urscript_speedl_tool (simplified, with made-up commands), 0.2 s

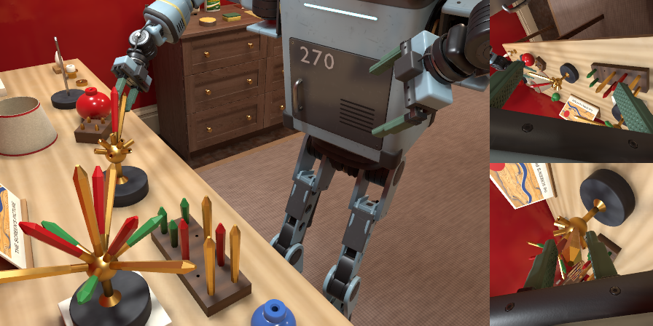R -332 504 1051, -17 51 -84, 47 79 39, 36. L 235 296 649, -43 71 55, -6 59 -80, 110. Base. Camera 697, 1 55 83, 100 -2 0

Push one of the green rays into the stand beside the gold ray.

right: speedl(in_tool([-0.020, -0.002, -0.129, 0.01, 0.04, 0.02]), a=5)
right: rq_move(172)
left: speedl(in_tool([0.000, 0.000, 0.000, 0.00, 0.00, 0.00]), a=5)
left: rq_move(0)
set_base([0.000, 0.000, 0.00])
